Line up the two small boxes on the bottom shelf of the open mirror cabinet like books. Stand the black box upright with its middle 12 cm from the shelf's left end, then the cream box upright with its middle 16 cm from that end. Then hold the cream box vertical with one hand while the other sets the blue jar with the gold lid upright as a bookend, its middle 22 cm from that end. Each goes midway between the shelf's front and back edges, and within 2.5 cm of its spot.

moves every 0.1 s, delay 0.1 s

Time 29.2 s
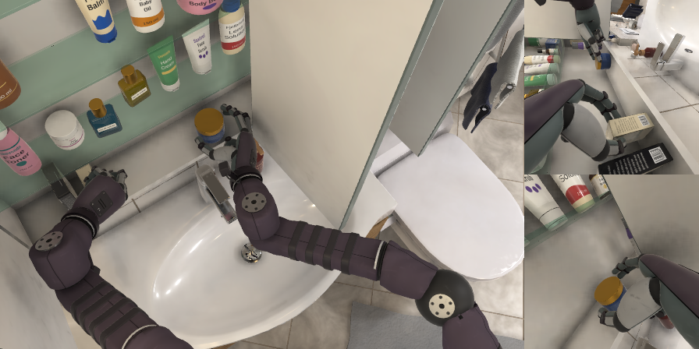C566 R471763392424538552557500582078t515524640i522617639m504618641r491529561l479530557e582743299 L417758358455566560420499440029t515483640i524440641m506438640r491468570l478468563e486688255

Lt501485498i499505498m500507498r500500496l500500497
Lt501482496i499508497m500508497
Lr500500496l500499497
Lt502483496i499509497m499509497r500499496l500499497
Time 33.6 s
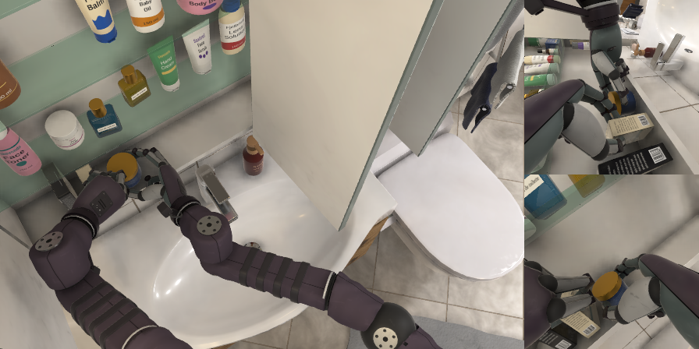C566 R429766365408536514515500599058t514537638i521610640m504610642r491529561l479530557e559755287 L417758358455566560420499440025t514480640i524441641m506440641r491463558l477464552e486688254

hold
Rt505493501i501507498m500505500
Ri501508498m500507499
Ri501508498m500508499
Rt499498500i500503499m500506499
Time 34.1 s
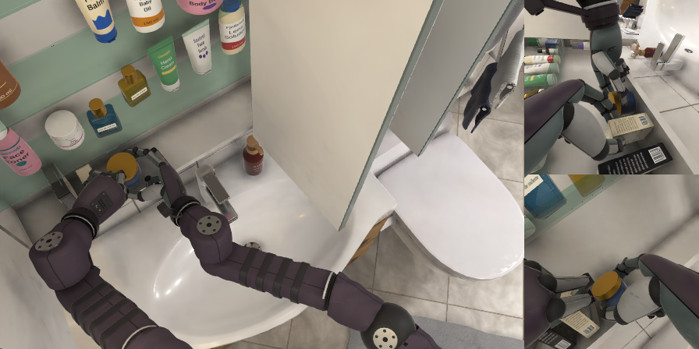C566 R429766365408536514515500599067t518533639i522616639m504614642r491529561l479530557e559755287 L417758358455566560420499440025t514480640i524441641m506440641r491463558l477464552e486688254

Rt498500500i500499500m500502500
Rt497500500
hold
hold
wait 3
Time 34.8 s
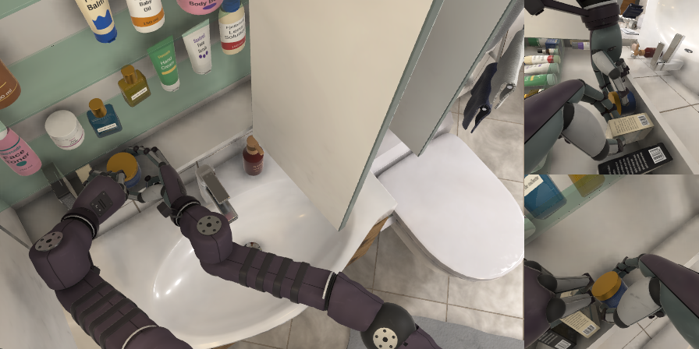C566 R429766365408536514515500599072t516531639i522617638m503619641r491529561l479530557e559755287 L417758358455566560420499440025t514480640i524441641m506440641r491463558l477464552e486688254

R509499498
R518498497
R529496496
R536495493500499500500e548486532
